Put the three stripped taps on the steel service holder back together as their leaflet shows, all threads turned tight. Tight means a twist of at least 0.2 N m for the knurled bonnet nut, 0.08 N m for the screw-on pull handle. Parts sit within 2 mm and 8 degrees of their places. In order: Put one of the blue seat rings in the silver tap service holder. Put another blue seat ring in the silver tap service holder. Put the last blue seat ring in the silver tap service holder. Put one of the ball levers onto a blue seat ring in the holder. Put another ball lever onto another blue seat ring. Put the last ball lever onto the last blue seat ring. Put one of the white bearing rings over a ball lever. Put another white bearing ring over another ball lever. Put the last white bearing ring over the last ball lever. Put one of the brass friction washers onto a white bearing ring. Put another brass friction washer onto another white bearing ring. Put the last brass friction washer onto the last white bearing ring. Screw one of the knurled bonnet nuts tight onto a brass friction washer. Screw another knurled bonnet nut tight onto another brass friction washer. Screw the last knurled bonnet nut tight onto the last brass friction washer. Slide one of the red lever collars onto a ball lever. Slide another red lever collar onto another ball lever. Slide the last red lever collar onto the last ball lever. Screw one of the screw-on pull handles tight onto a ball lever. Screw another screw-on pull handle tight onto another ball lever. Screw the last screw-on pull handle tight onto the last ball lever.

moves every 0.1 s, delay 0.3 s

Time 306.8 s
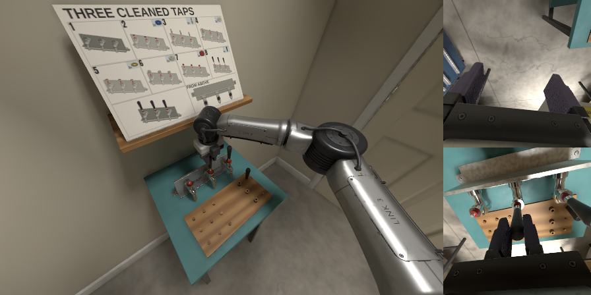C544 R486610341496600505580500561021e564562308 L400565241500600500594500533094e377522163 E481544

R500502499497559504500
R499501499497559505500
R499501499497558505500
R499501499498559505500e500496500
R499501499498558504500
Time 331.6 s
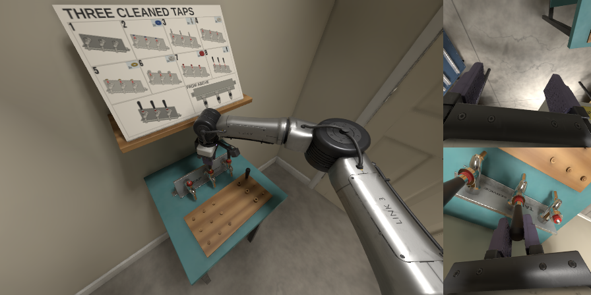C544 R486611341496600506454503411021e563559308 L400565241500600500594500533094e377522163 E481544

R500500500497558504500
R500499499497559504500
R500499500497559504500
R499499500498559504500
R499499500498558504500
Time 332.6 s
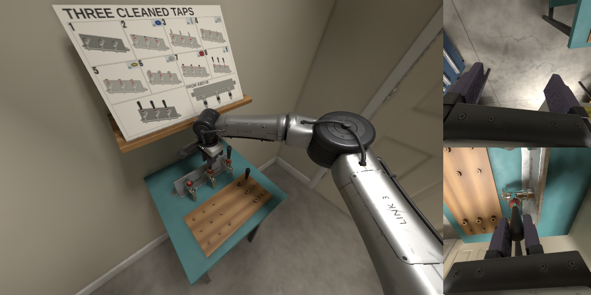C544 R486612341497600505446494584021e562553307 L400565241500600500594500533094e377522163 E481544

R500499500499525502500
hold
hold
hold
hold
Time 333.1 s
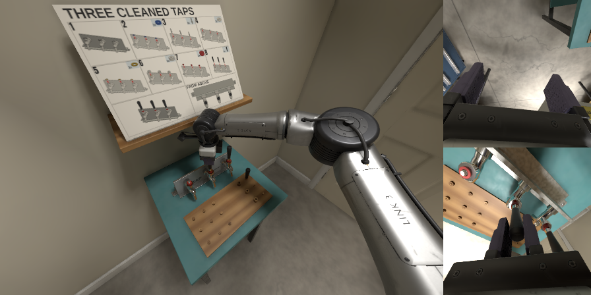C544 R486612341496600506507495600021e562552306 L400565241500600500594500533094e377522163 E481544

hold
R500498500
hold
hold
R500498500500500500510
R500498500500500500509
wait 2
R500500500
hold
R500501500500487499500
R500501500501465498500
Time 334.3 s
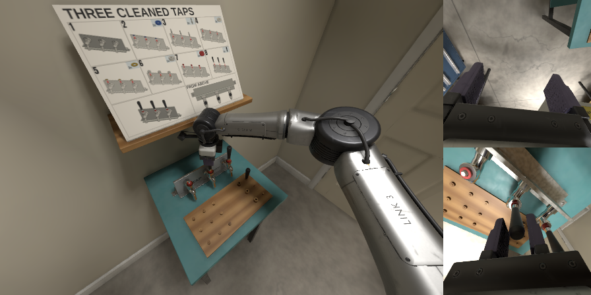C544 R486611341496600506506495600030e562551306 L400565241500600500594500533094e377522163 E481544

R500500500502449497500
R500500500503443497500
R500500500502441497500
R500501500502441497500
R500500500502442497500
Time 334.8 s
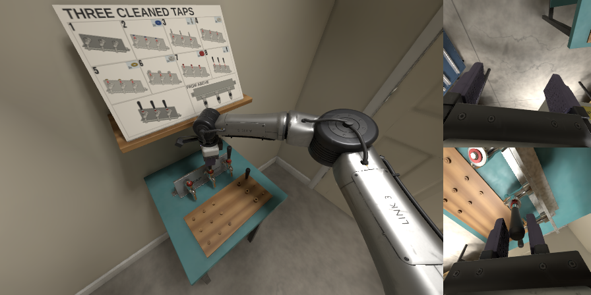C544 R486611341496600506456493590030e562554307 L400565241500600500594500533094e377522163 E481544

R500500500503441497500e502501500
R500500500503441497500
R500500500503442497500
R500500500502442496500
R500500500502441496500
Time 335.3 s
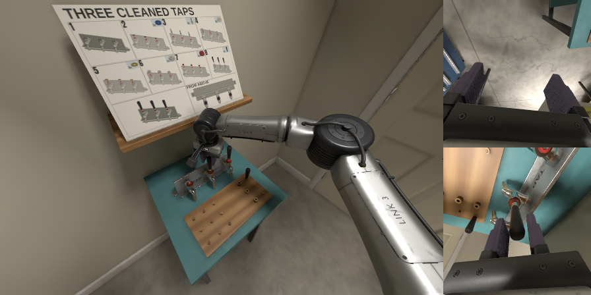C544 R486611341496600506400495506030e563556307 L400565241500600500594500533094e377522163 E481544

R500500500503441497500
R500500500503442497500
R500500500502442497500
R500500500502441496500
R500500500502441497500e500500500
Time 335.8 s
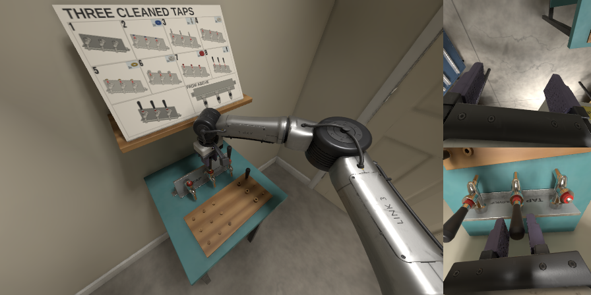C544 R486611341496600506436502423030e564558308 L400565241500600500594500533094e377522163 E481544

R500500500502441497500
R500500500503442497500
R500500500503441497500
R500500500502441496500
R500500500502442496500
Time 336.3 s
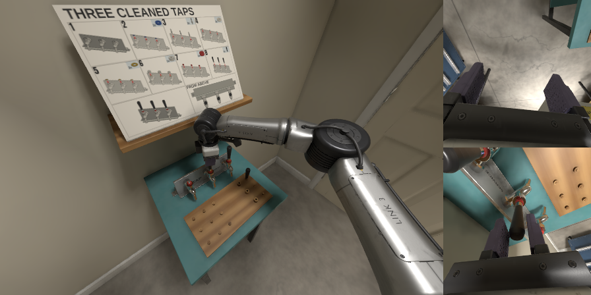C544 R486611341496600505543506410030e564560308 L400565241500600500594500533094e377522163 E481544

R499500500502442497500
R500500500503441497500
R501500500503441497500
R500500500502441496500
R500500501502441496500e498499500
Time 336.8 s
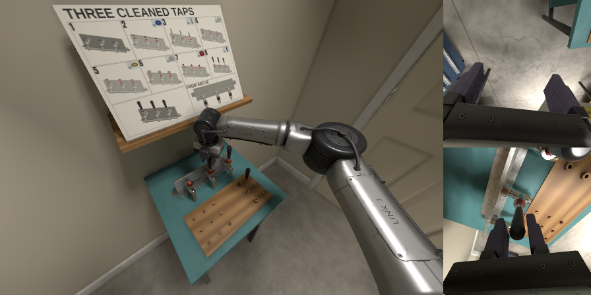C544 R486611341496600505600505492030e564563308 L400565241500600500594500533094e377522163 E481544

R500500500502441497500
R500500500502454498500
R500501500501477499500
hold
R500500500500499500500
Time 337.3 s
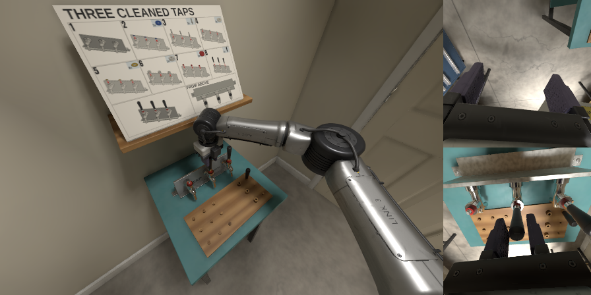C544 R487611346496600505558498581030e565563313 L400565247500600500595500532094e376521169 E481544

hold
hold
R500499500500501500470
hold
hold
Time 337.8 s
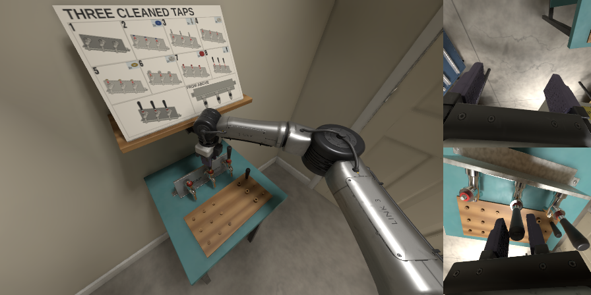C544 R487611346496600505548497588030e565563313 L400565247500600500595500532094e376521169 E481544

hold
hold
hold
R500501500500511500500
R500501500499532501500
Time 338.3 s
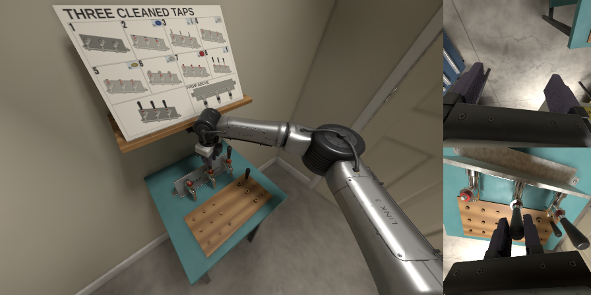C544 R487611346496600505549497587021e565563313 L400565247500600500595500532094e376521169 E481544

R500501500498548503500
R500501500498553504500
R500501500497554504500
R500501500497554504500e499496500
R500500500497554504500
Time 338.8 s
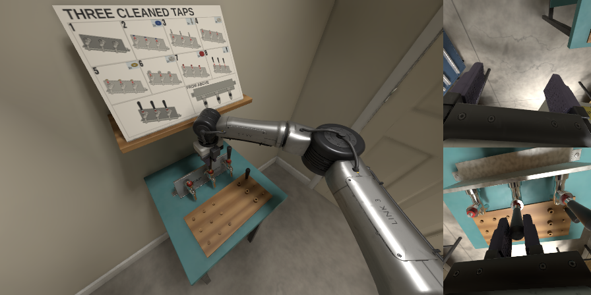C544 R487611346497600506588500547021e565563313 L400565247500600500595500532094e376521169 E481544

R500500500498554504500
R500500500498555504500
R499500500498555504500
R500500500498554504500
R500500500498554504500
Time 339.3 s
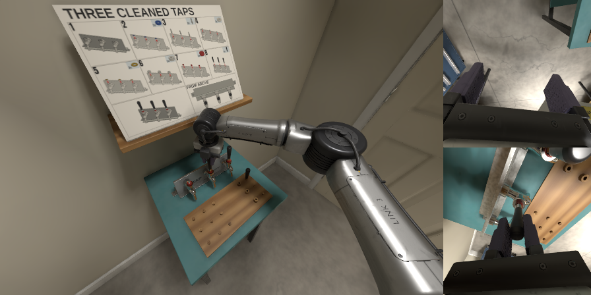C544 R486611341497600505589505455021e564562308 L400565241500600500594500533094e377522163 E481544

R500500500498554504500e502494499
R500500500498555503500
R500500500498555503500
R500500500498555503500
R500500500499555503500
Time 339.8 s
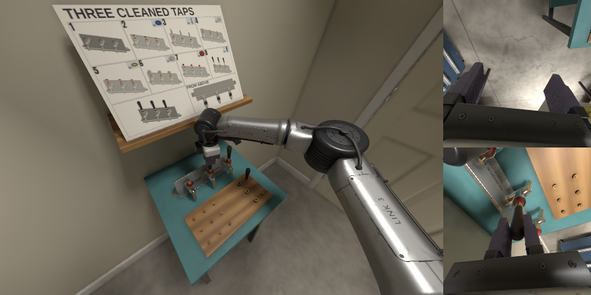C544 R486611341496600505514505401022e564560308 L400565241500600500594500533094e377522163 E481544

R500500500498555503500
R500500500498544502500
R500500500499524501500
hold
hold
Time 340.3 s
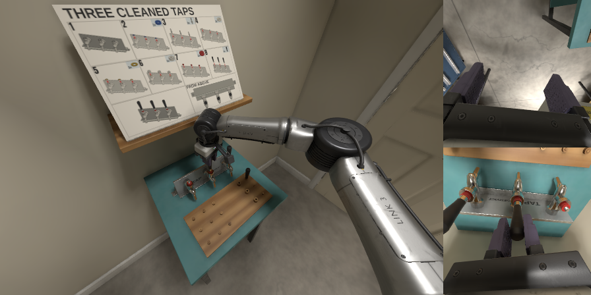C544 R486611341495600505435501424022e564559308 L400565241500600500594500533094e377522163 E481544

hold
hold
hold
R500501501
hold
hold
R500501501500501500513
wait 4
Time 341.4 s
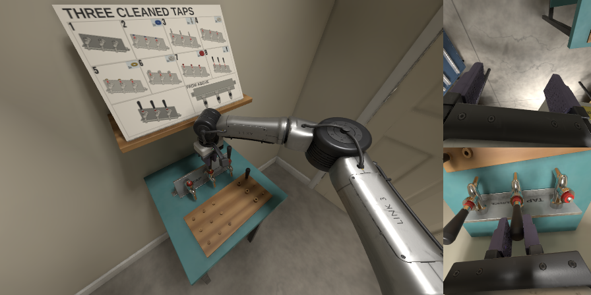C544 R486611341496600505426500432021e564559308 L400565241500600500594500533094e377522163 E481544

hold
R500500499500496500500
R500500499501477499500
R500500500502457498500
R500500500502446497500e500501500
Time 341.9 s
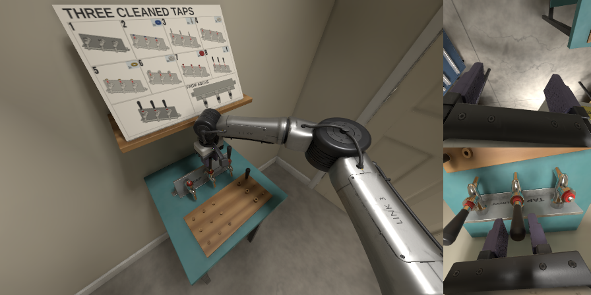C544 R486612341496600505426501433034e564559308 L400565241500600500594500533094e377522163 E481544

R500500500503443497500
R500499500503443497500
R500500500502443497500
R500500500502443497500
R500500500502443497500
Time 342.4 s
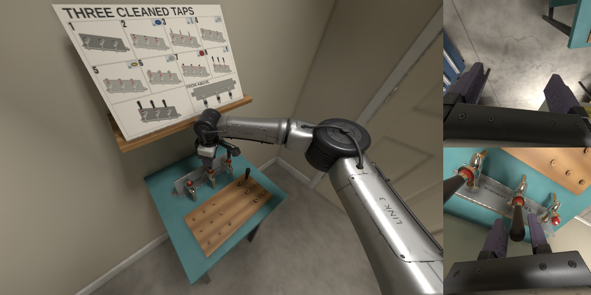C544 R486612341495600506497505400034e564560308 L400565241500600500594500533094e377522163 E481544

R500500500503443496500
R500500500503443496500e499500500
R500500500502443497500
R500500500502443497500
R500500501502443497500
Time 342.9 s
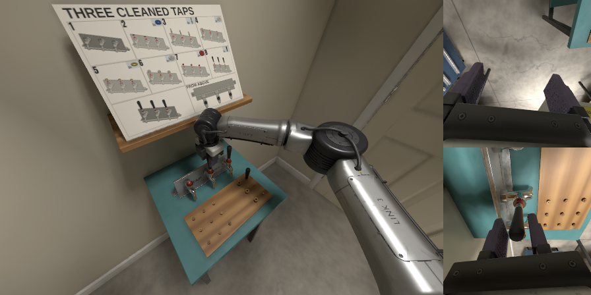C544 R486611341496600505584506446034e564562308 L400565241500600500594500533094e377522163 E481544

R500499500502447497500
R500492500501465498500
R501484498501485499500
R504477495501495500500
R508475490500497500500
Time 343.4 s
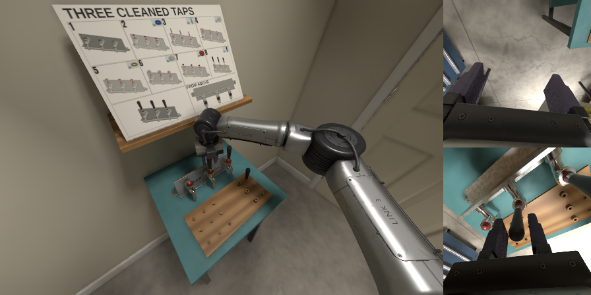C544 R486611341496600505592502538034e564563308 L400565241500600500594500533094e377522163 E481544

R510482488500498500500
R510493489500499499500e513492498
R515503491500499499500
R522509495500498500500
R532518503500496500500
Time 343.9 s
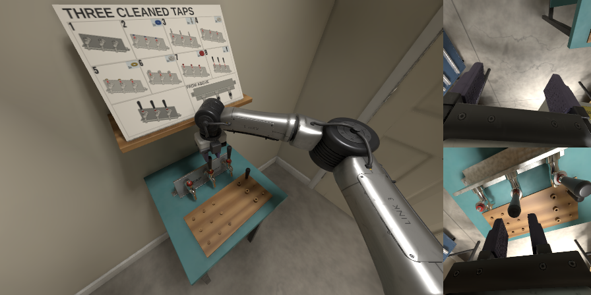C544 R489601337496600505589501547034e569558307 L400565241500600500594500533094e377522163 E481544

R539524511500495500500
R542528516500495499500
R543530518500495499500
R543530519500495500500
R542529518500496500500
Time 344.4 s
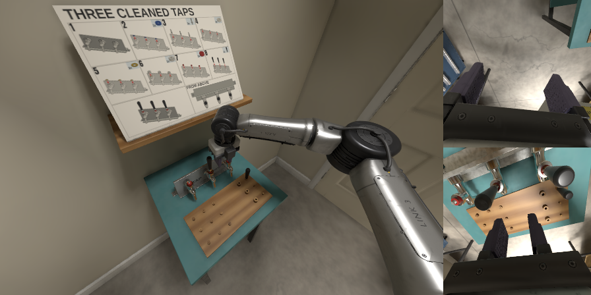C544 R505609343496600506586501551034e585562310 L400565247500600500595500532094e376521169 E481544

R537528516500496500500
R529527512500496499500e517509494
R518522508
R510516505501498500500
R504511502
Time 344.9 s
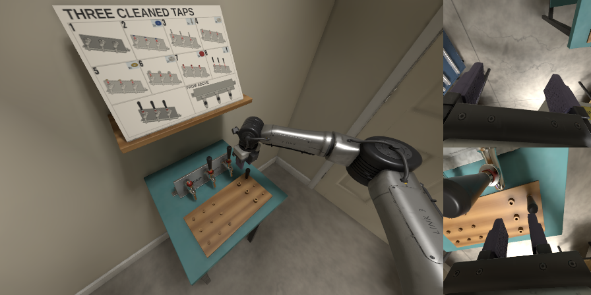C544 R524622351496600505582500557034e596569308 L400565247500600500595500532094e376521169 E481544

R501507500
hold
hold
hold
R500509500
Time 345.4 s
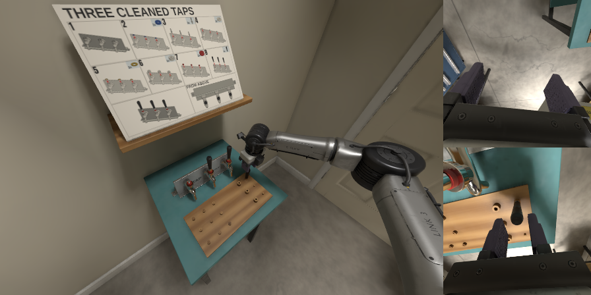C544 R528631349496600506580500561034e598572303 L400565241500600500594500533094e377522163 E481544

R500517499
R500520499
R499515499
R500510500
R500505500
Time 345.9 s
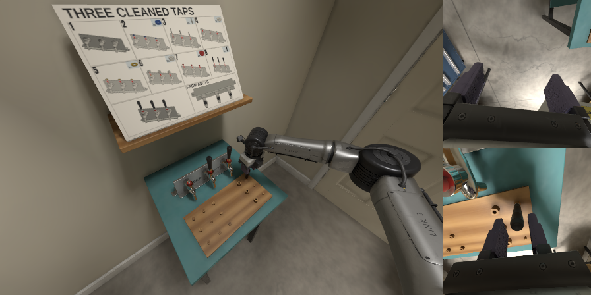C544 R528636348496600506580500561034e598575303 L400565241500600500594500533094e377522163 E481544

hold
R500501500
hold
hold
R500500500500500500466
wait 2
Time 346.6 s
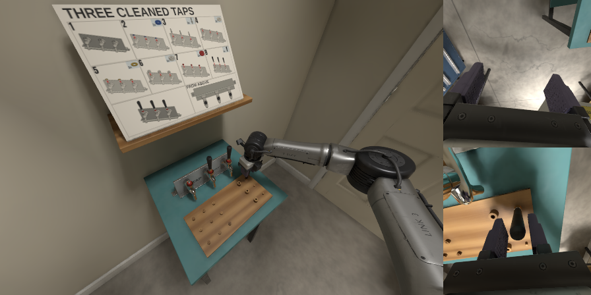C544 R528639348496600506580500561034e598576303 L400565241500600500594500533094e377522163 E481544

hold
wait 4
R500498500
R500489500
R499478500
R496465499
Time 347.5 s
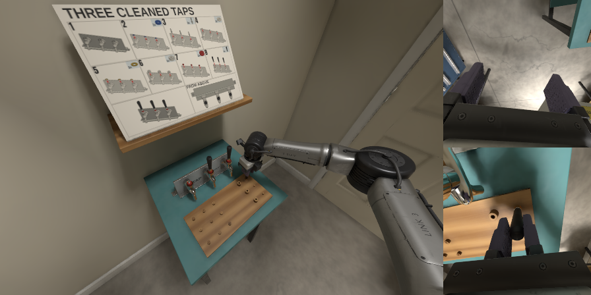C544 R528639348496600506580500561021e598576303 L400565241500600500594500533094e377522163 E481544

R491458496
R479460489
R466469482e481483506
R455479477e473486508
R451485475e467490509
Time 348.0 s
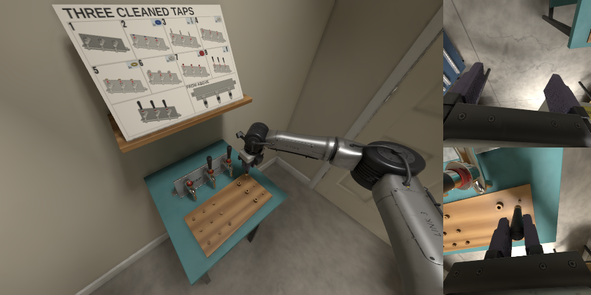C544 R526624347496600506580500560021e597569303 L400565241500600500594500533094e377522163 E481544

R449489474e464491508
R449488474
R449489474
R449489474
R449489474
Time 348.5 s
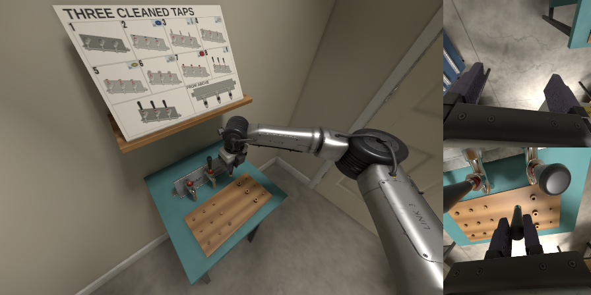C544 R505615336496600506580500560021e584564306 L400565241500600500594500533094e377522163 E481544

R450489477
R455491489
R463494501
R475497508
R485499509
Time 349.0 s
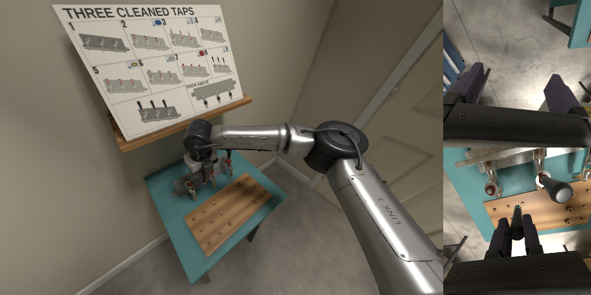C544 R476609322496600506580500561021e557560308 L400565241500600500594500533094e377522163 E481544

R493500507
R497500505
hold
hold
hold
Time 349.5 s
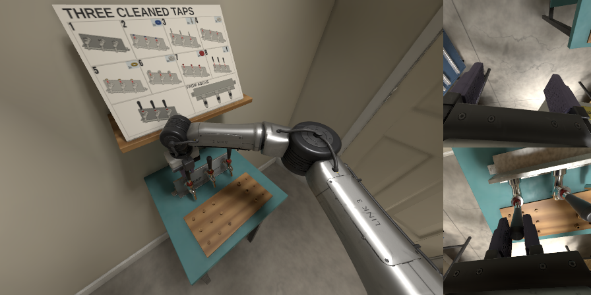C544 R467608325496600506580500560021e548561307 L400565241500600500594500533094e377522163 E481544

R500503500
R500505499
R500506499
R500505500
hold
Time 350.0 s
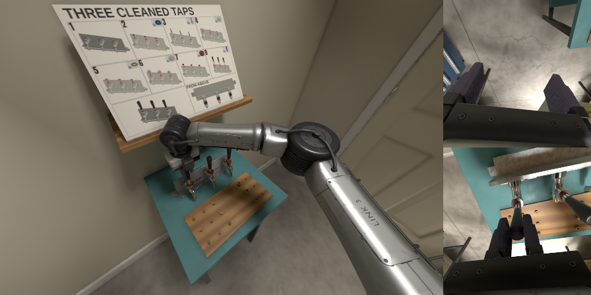C544 R466609326496600506580500560021e548561307 L400565241500600500594500533094e377522163 E481544

hold
hold
R501502500499522501500
R500502500498544502500e500495499
R500502499497556503500
R499502499497557504500
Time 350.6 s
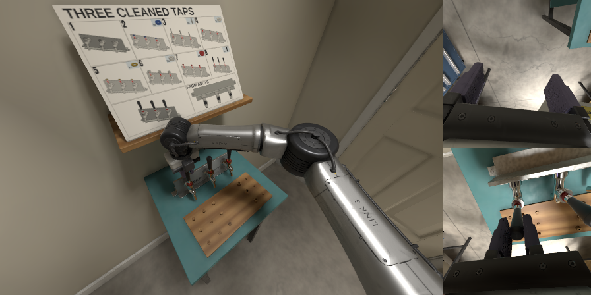C544 R466610325496600506581500559021e548562307 L400565241500600500594500533094e377522163 E481544

R499502500497557505500
R499502500498558505500
R499501500498558504500
R499501500498557504500
R499501500498557505500
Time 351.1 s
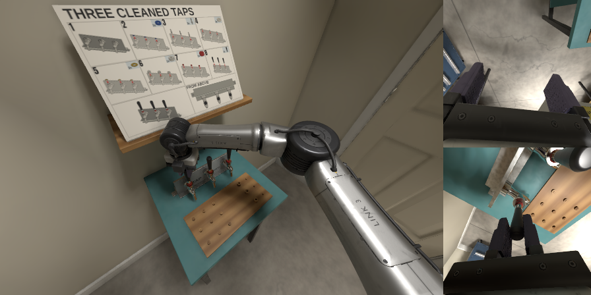C544 R466610325496600505594505466021e548560306 L400565241500600500594500533094e377522163 E481544

R499501501498557505500e501496500
R499501501498557504500
R499501501498557504500
R499501501498556504500
R499501501498556504500e499495499
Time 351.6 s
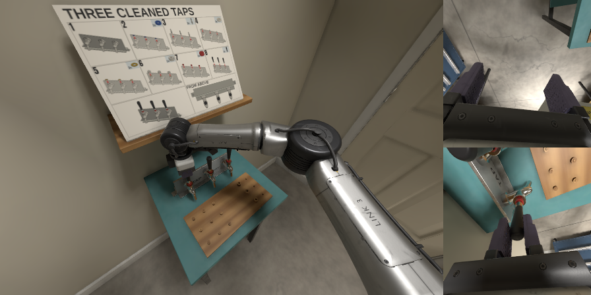C544 R466610325496600505521506402021e548558306 L400565241500600500594500533094e377522163 E481544

R499501501498557503500
R500501501497557503500
R500501501497557504500
R500501501498556504500e500492498
R500501501498556504500
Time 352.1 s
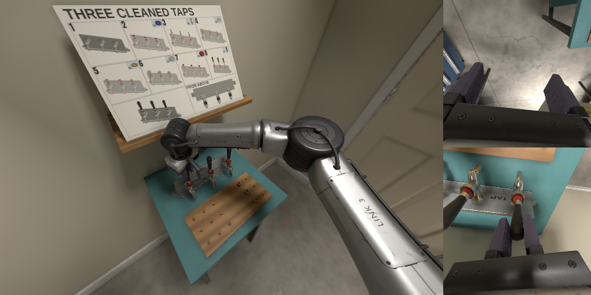C544 R467610331496600506427502431021e548555310 L400565247500600500595500532094e376521169 E481544

R500501501498557504500
R500501501498557504500
R500500501498557504500
R500500501498557505500
R500500501498557505500
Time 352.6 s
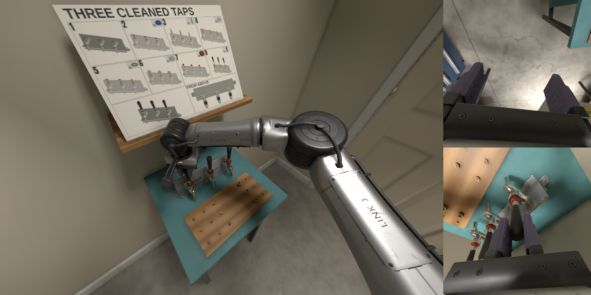C544 R466610326497600506401496513021e547553305 L400565241500600500594500533094e377522163 E481544

R500500501498556504500
R500500501498553503500
R500500500499534503500
R501500500500514502500
R501500501
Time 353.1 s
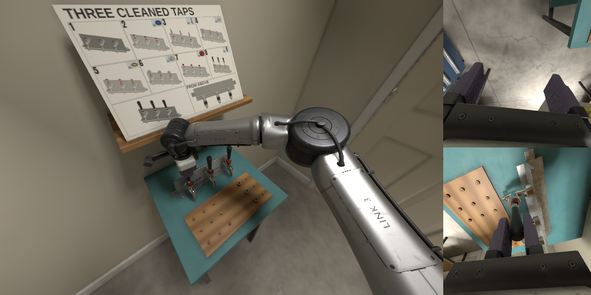C544 R466610326497600505468494594021e546550304 L400565241500600500594500533094e377522163 E481544

hold
R500500501500500500510
R500500501501500500509
hold
hold
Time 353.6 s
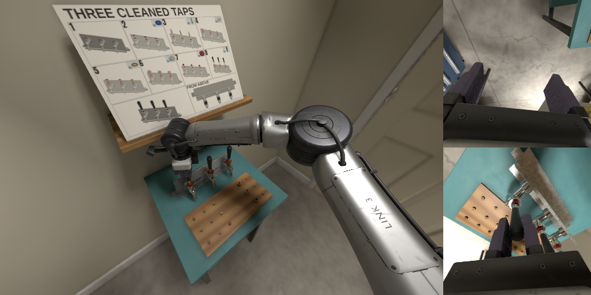C544 R466611326496600505489494599021e546549304 L400565241500600500594500533094e377522163 E481544

R500500499500496500500
R500500499501476498500
R500500500502455497500
R500500500502444497500
R500500500502442497500e501506502
